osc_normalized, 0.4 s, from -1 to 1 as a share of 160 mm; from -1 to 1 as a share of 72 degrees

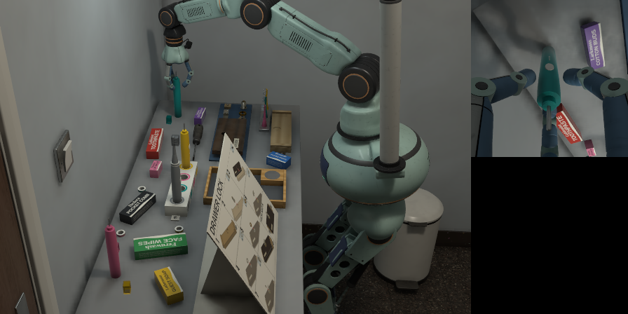R 590 -295 133, -1 0 -100, -58 81 1, 37, tips 0 -26 146, 23 13 147, -23 13 147. Base. Camera 226 1716 1099, 6 -84 -53, -100 -8 0

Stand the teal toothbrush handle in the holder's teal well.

[0.000, 0.000, 0.000, 0.000, 0.000, 0.000, 0.73, 0.000, 0.038, -0.001, -0.022, -0.018, 0.000, 0.028, -0.016, -0.001, 0.000, 0.000, 0.000]
